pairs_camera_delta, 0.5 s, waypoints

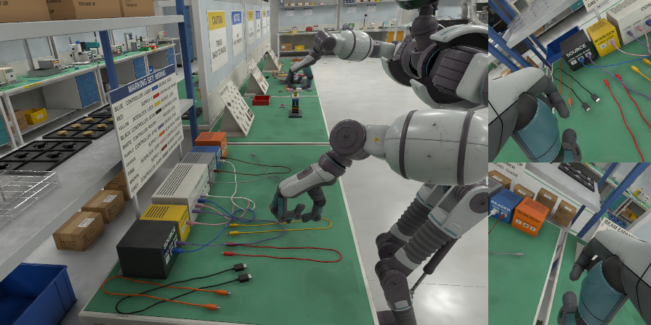R 273 -365 1702, 5 91 40, -95 -7 29, 10, tips 25 36 133, 26 80 135, 9 54 93. L 133 152 860, 4 92 39, 100 -5 1, 10, tips 24 -37 133, 26 -80 136, 8 -54 93. Base. Camera 675, -5 -91 -40

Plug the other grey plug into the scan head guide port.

R: position x=+0 y=+0 z=+0 grip=-1 thumb thumb_x=+0 thumb_y=+0 thumb_z=+1 index index_x=+0 index_y=+0 index_z=+0 middle middle_x=-1 middle_y=+1 middle_z=+0 | L: position x=+0 y=+0 z=+0 grip=+1 thumb thumb_x=+0 thumb_y=+0 thumb_z=+0 index index_x=+0 index_y=+0 index_z=+0 middle middle_x=+0 middle_y=+0 middle_z=+0 | base forward=+1 left=+78 turn_left=-0.1
